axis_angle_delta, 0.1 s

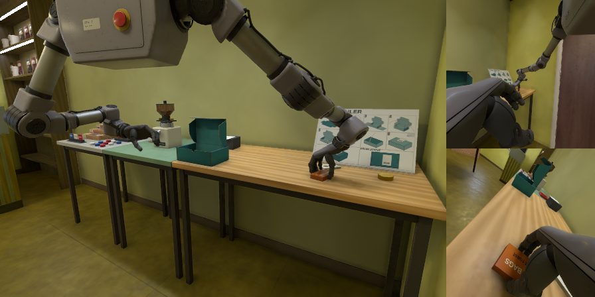R 401 -568 795, 0 0 -100, 54 84 0, 49, tips 15 13 124, 23 77 125, 5 77 125, -13 76 121, -33 73 109. L 213 121 933, -47 -64 -61, -48 76 -44, 48, tips 15 -16 124, 23 -79 125, 5 -78 125, -14 -79 122, -35 -79 109. Base. Camera -585 -435 1110, 94 27 -21, 28 -96 -2

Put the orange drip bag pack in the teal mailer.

right position: 0.0 0.1 0.3; gripper: 3.4; thumb: 0.1 1.4 -0.2; index: -0.1 -0.7 -0.1; middle: 0.0 -0.4 -0.1; ring: 0.0 -0.2 0.0; little: 0.0 -0.1 0.0
left gripper: 4.8; thumb: 0.0 0.0 0.0; index: 0.0 0.0 0.0; middle: 0.0 0.0 0.0; ring: 0.0 0.0 0.0; little: 0.0 0.0 0.0
